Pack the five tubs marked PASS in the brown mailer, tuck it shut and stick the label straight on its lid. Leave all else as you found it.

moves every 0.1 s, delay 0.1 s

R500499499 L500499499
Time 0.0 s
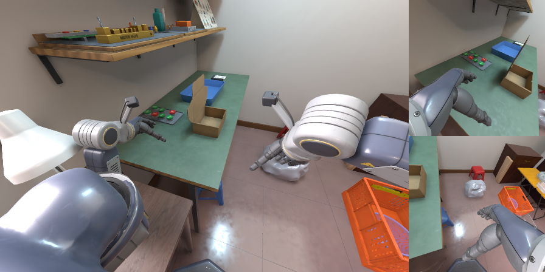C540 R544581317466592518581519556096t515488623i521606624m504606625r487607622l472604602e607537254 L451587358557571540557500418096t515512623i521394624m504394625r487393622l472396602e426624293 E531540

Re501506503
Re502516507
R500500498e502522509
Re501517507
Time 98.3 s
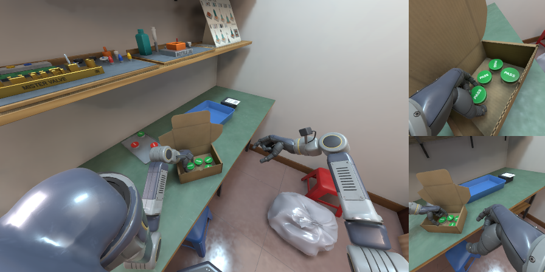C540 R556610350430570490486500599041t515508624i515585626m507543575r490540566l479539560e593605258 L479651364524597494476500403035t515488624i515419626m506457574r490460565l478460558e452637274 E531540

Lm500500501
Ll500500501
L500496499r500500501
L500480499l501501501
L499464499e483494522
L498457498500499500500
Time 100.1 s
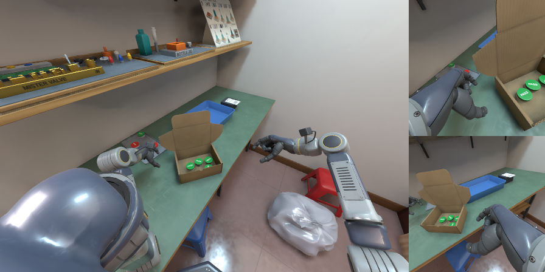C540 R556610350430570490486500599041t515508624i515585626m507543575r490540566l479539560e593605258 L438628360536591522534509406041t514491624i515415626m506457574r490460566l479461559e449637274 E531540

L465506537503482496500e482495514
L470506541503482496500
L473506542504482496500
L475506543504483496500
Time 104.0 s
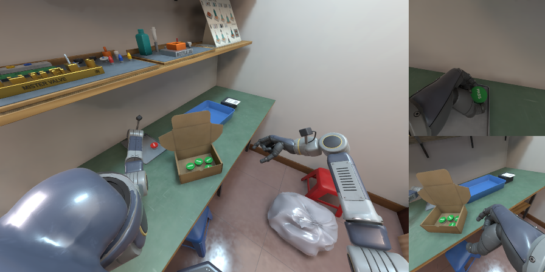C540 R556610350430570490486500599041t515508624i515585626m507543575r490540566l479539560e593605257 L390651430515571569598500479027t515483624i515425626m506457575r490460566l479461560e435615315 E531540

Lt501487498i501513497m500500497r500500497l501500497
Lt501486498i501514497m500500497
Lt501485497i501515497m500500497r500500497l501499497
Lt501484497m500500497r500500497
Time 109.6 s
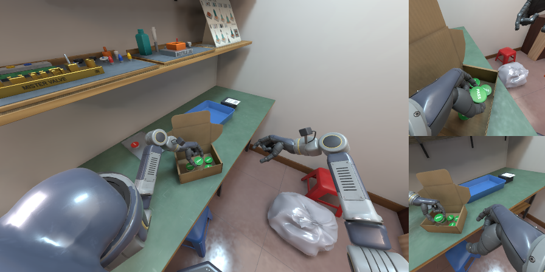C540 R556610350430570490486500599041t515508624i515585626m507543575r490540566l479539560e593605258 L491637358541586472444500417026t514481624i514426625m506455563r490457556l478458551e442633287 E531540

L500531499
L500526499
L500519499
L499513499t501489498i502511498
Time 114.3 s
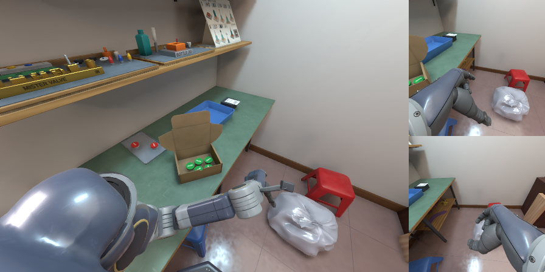C540 R628592276455576547572500569028t515517624i515577625m507543575r490541566l478539560e600618205 L560625319562579501494506400072t515512623i515395624m506456574r490460566l478461559e463634292 E531540

hold
hold
hold
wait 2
R498499500 B501498504
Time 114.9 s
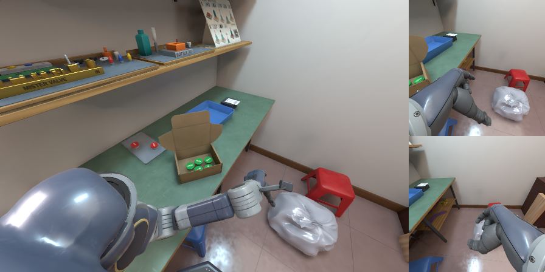C540 R627592276455576547572500569028t515517624i515577625m507543575r490541566l478539560e600618205 L560625320562579501494506400072t515512623i515395624m506456574r490460566l478461559e463634292 E531540

B502494511
B504490519
B505487525
B506484531
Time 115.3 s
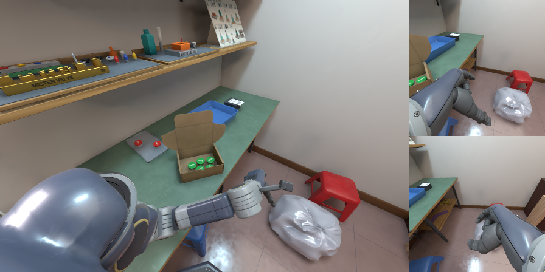C540 R628592277456577547572500569028t515517624i515577625m507543575r490541566l478539560e600618206 L560625320562579501494506400072t515512623i515395624m506456574r490460566l478461559e463634292 E531540

B507480538
B509477544
B510475549
B512472555
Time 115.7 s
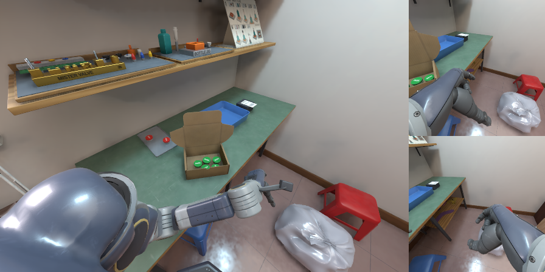C540 R627592277455576547572500569028t515517624i515577625m507543575r490541566l478539560e600618206 L560625320562579501494506400072t515512623i515395624m506456574r490460566l478461559e463634292 E531540

B513469560
B514467564
B515466568
B516464572
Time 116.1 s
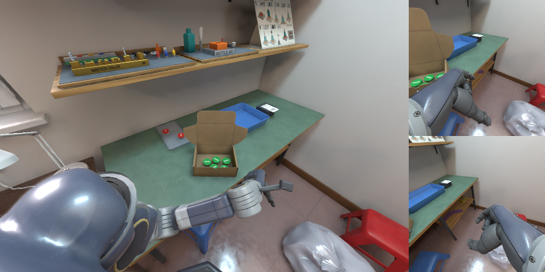C540 R627592277455576547572500569028t515517624i515577625m507543575r490541566l478539560e600618206 L560625320562579501494506400072t515512623i515395624m506456574r490460566l478461559e463634292 E531540

B516462575
B517461577
B517460579
B518459581
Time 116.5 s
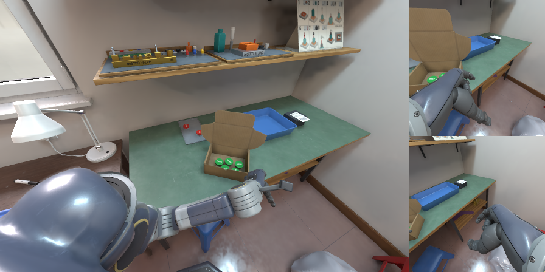C540 R627592277455576547572500570028t515517624i515577625m507543575r490541566l478539560e600618206 L560625320562579501494506400072t515512623i515395624m506456574r490460566l478461559e463634292 E531540

B518458582
B518459582
B518459581
B518459580
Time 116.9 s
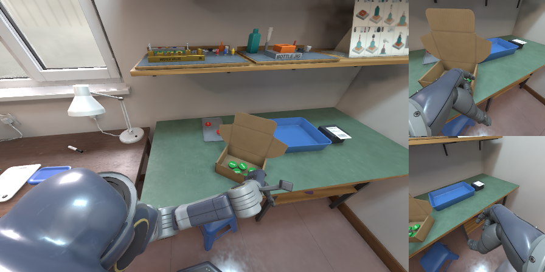C540 R627592277455576546572500570028t515517624i515577625m507543575r490541566l478539560e600618206 L560625320562579501494506400072t515512623i515395624m506456574r490460566l478461559e463634292 E531540

B518460579
B517461577
B516463574
B515464571
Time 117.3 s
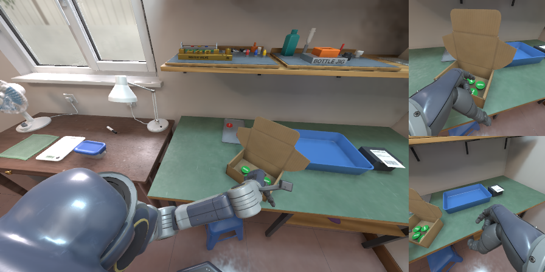C540 R627592277455576546572500570028t515517624i515577625m507543575r490541566l478539560e597618203 L560625320562579501494506400072t515512623i515395624m506456574r490460566l478461559e463634293 E531540

B515466567
B514468563
B512470558
B511473553
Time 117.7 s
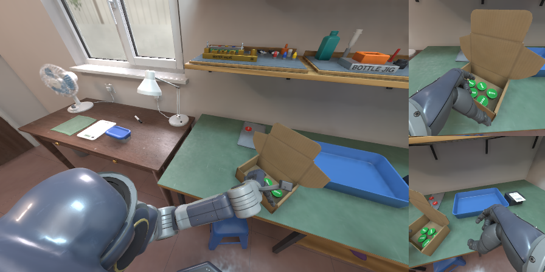C540 R627592277455576546572500570028t515517624i515577625m507543575r490541566l478539560e600618205 L560626320562579501494506400072t515512623i515395624m506456574r490460566l478461559e463634292 E531540

B510476548
B508478543
B507481536
B506485529
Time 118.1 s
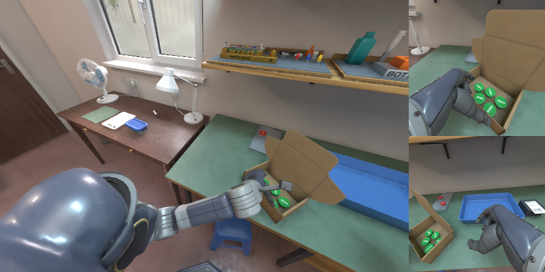C540 R627592277455577546572500570028t515517624i515577625m507543575r490541566l478539560e598618204 L560625320562579501494506400072t515512623i515395624m506456574r490460566l478461559e463634292 E531540

B505488523
B503492517
B501495510
L498499499
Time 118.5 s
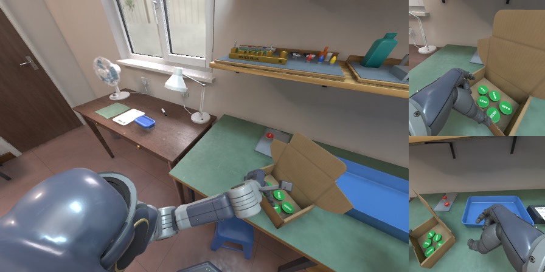C540 R627592277455576546572500570028t515517624i515577625m507543575r490541566l478539560e599618205 L559625320562579501494506400072t515512623i515395624m506456574r490460566l478461559e463634292 E531540

hold
hold
hold
hold
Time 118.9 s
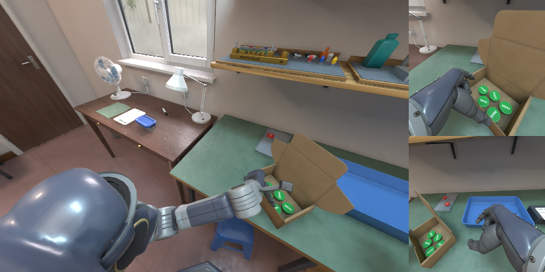C540 R627592277455576547572500569028t515517624i515577625m507543575r490541566l478539560e600618205 L560625320562579501494506400072t515512623i515395624m506456574r490460566l478461559e463634292 E531540

hold
hold
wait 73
E496500
E477502
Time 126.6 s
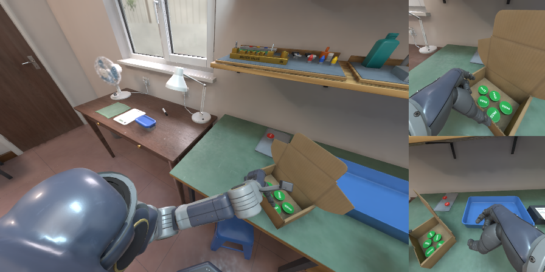C540 R627592277455576546572500570028t515517624i515577625m507543575r490541566l478539560e600618206 L559625320562579501495506400072t515512623i515395624m506456574r490460566l478461559e463634292 E531540

E447504
E413506
E387508
E375509
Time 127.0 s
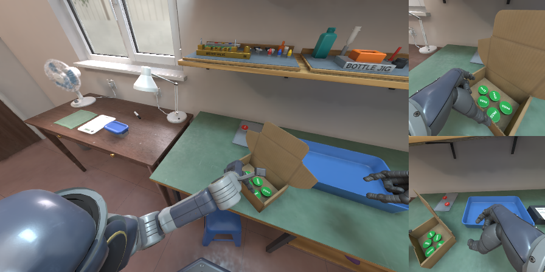C542 R606592315443576530546500589028t515517624i515577625m507543575r490541566l478539560e602618239 L528625334558579520526506404072t515512623i515395624m506456574r490460566l478461559e445633278 E513542

E380509
E400507
E434505
hold
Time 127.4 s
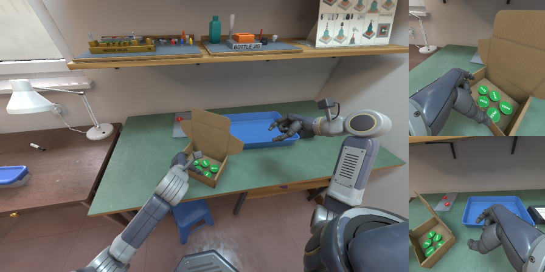C544 R557591354436576501502500600028t515517624i515577625m507543575r490541566l478539560e587617284 L478624337543579544566506425072t515512623i515395624m506456574r490460566l478461559e429633249 E487544

hold
hold
hold
hold
hold
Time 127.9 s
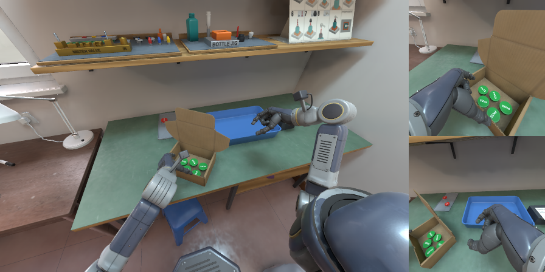C544 R551591357436576498497500600028t515517624i515577625m507543575r490541566l478539560e585617288 L473624336541579546570506429072t515512623i515395624m506456574r490460566l478461559e429633246 E484544

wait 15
L499512497
L499524496
L499525496
L499520497500500499500
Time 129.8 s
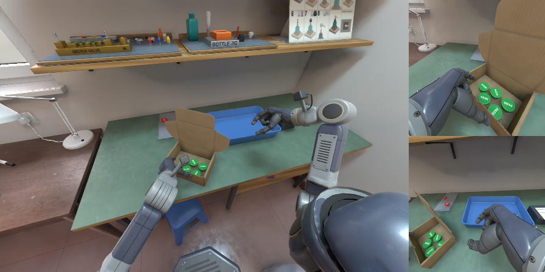C544 R551591357436576498497500600028t515517624i515577625m507543575r490541566l478539560e585617289 L473632335541579546570506429072t515512623i515395624m506456574r490460566l478461559e432635237 E484544

L499518499
L500516499500499500500
L500509499500494500500
L500502498500489500500
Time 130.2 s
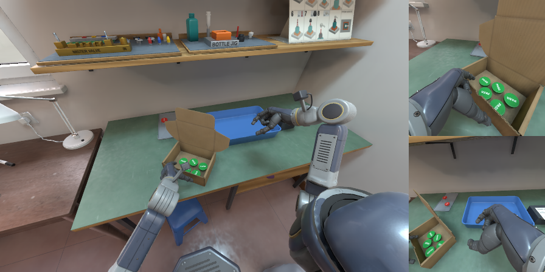C544 R551591357436576498497500600028t515517624i515577625m507543575r490541566l478539560e585617289 L473639335539579547572505431072t515512623i515395624m506456574r490460566l478461559e435636232 E484544

L501500498500488500500
L500500499500487500500
L498499497500486500500
L497499496500485500500
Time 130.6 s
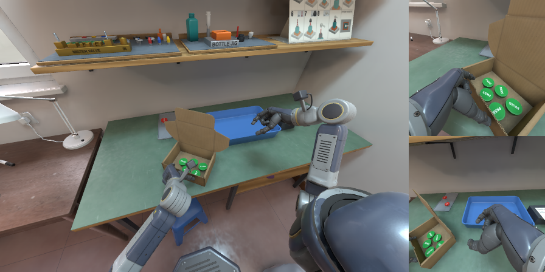C544 R551591357436576498497500600028t515517624i515577625m507543575r490541566l478539560e585617288 L473639335529579554585505447072t514512623i516395624m506456574r490460566l478461559e434635240 E484544

L496499495500485500500
L495499495500485500500t502500500
L494500495500484500500i499499500e501494521
L494500494500484500500t503499501
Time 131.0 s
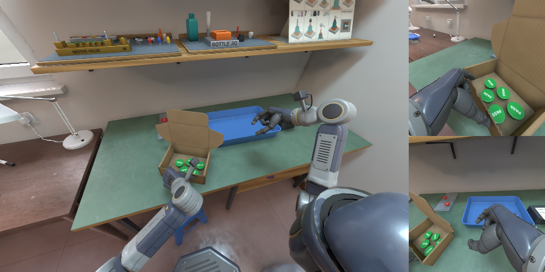C544 R551591357436576498497500600028t515517624i515577625m507543575r490541566l478539560e584617289 L471639333516579560595505468073t514514622i516395624m506456574r490460566l478461559e434633248 E484544

L494500494500484500500
L494500494500485500500
L495499494500485500500t503497501
L495499494500484499500t503496502i498498499e512497512
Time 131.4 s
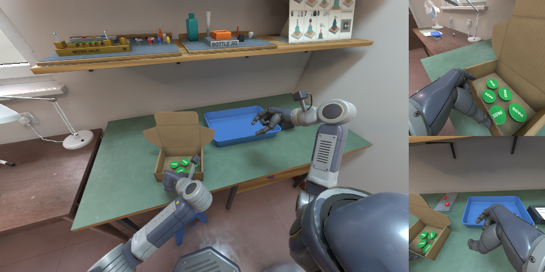C544 R551591357436576498497500600028t515517624i515577625m507543575r490541566l478539560e584617288 L468639331501579562599506491073t515514622i516396624m506456574r490460566l478461559e437631255 E484544

L495499495500485499500e520501502
L495499495500486500500e529505491
L496500495500494500500i498498499e522506484
L497501496500504500500i498497499e505506483
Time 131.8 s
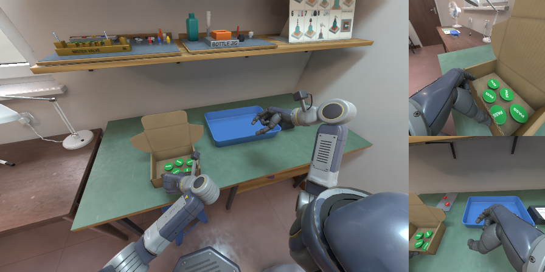C544 R551591357436576498497500600028t515517624i515577625m507543575r490541566l478539560e584617288 L466638329491579561600505508071t516511623i515395624m506456574r490460566l478461559e447632252 E484544

L497500498500509500500
L497499499500510500500t499501500
L499490499501508500500i501500500
L500478499501506500500i501501501
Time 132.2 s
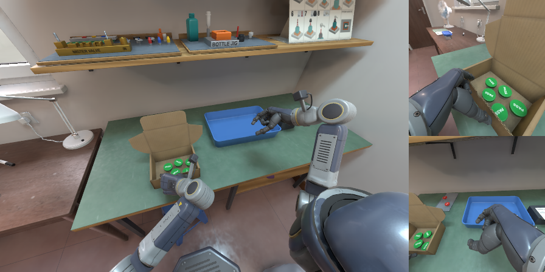C544 R551591357436577498497500600028t515517624i515577625m507543575r490541566l478539560e585617289 L466637329499579562600506495072t516512623i514393623m506456574r490460566l478461559e445634247 E484544

L500473499500506500500t499501500
L499475499500505500500
L499483498500503500500
L499491499
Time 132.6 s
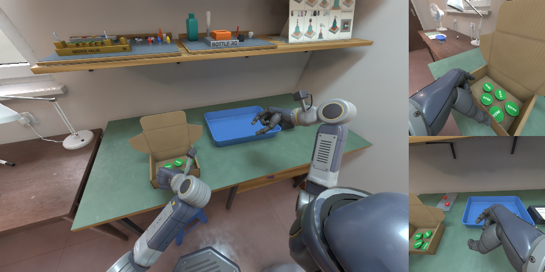C544 R551591357436576498497500600028t515517624i515577625m507543575r490541566l478539560e585617289 L466627329503579561599506487072t515512623i515395624m506456574r490460566l478461559e445633250 E484544

L499496499
hold
hold
hold
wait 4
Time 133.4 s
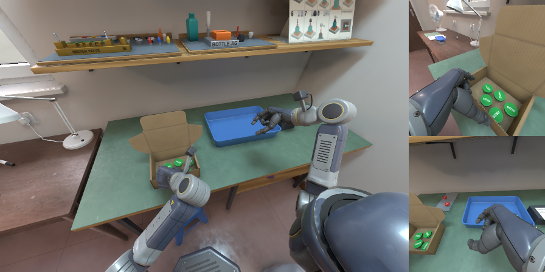C544 R551591357436576498497500600028t515517624i515577625m507543575r490541566l478539560e585617289 L466626329503579561599506487072t515512623i515396624m506456574r490460566l478461559e445633250 E484544

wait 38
R476495499500496499500 L498494503505506496500t500495501i501502500
R453490500499492498500 L496489508511511493500t500485501i500510501
R444489500498490497500 L493487509512513493500t500484501i500512501
R444489500499490497500 L494487508512513493500t500487500i500510500
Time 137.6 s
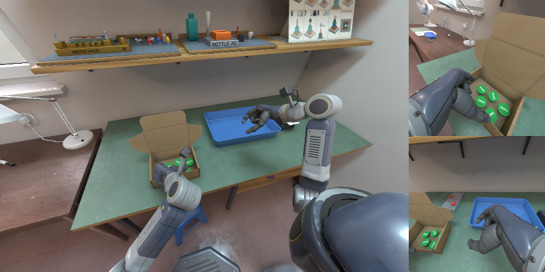C544 R534588357438578491487502599028t515517624i515577625m507543575r490541566l478539560e582614296 L465622332518570569597500474055t515500624i515405626m506456574r490460566l478461559e443635243 E484544

R446490501499490497500 L495487508512512493500t500487500i500510499
R447490501499490497500e488481528 L496487509512512493500t500487500i500511500
R448489502498490498500 L496487510513512492500t500492500i500512500
R449488503498490498500 L495487509513512492500t500495500i500506500
